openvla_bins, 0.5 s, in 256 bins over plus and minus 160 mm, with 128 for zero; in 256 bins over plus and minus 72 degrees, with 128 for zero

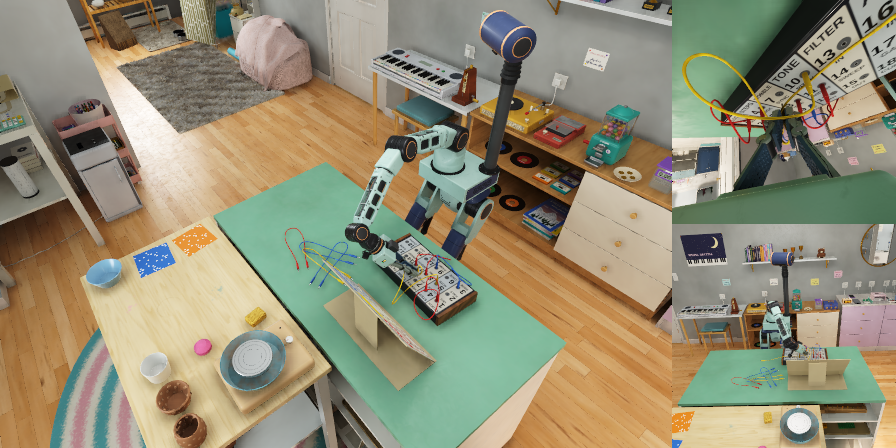R 283 172 1597, 75 51 42, 6 -68 73, 7. Base. Camera 1342, -6 -73 -68

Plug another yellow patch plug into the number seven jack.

125 135 134 129 129 127 0 128 128 128
